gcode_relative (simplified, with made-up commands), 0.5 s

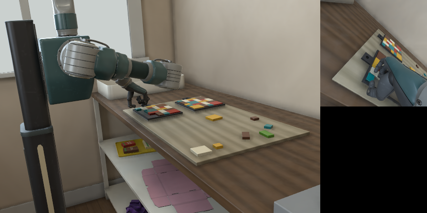R 364 224 33, -2 1 -100, 100 2 -2, 15, tips 18 26 106, 18 68 107, 6 43 74, -10 41 64, -22 40 58. Base. Camera -97 -1101 400, 38 89 -25, 91 -41 -7

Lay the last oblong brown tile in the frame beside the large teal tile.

G91 G1 X30.7 Y-85.4 Z12.0 A-0.3 B0.1 C-6.1 S15.2
M100 (ring) 0.0 -1.0 1.4
M100 (little) 0.3 -1.0 1.5
